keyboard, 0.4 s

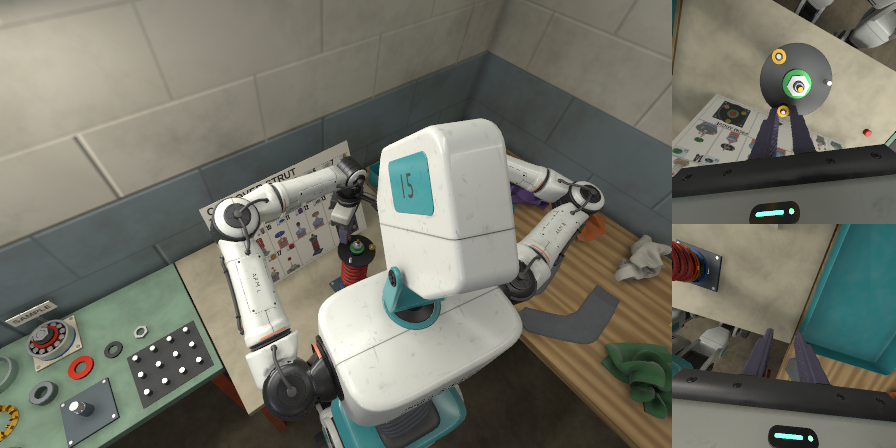R 335 828 676, 1 100 0, 70 0 71, 36. L 45 831 588, 0 100 0, -36 0 -93, 19. Base. Camera 1856, 2 80 61, 100 -2 0

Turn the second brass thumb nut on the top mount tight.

L> d5 w4 e47 x10
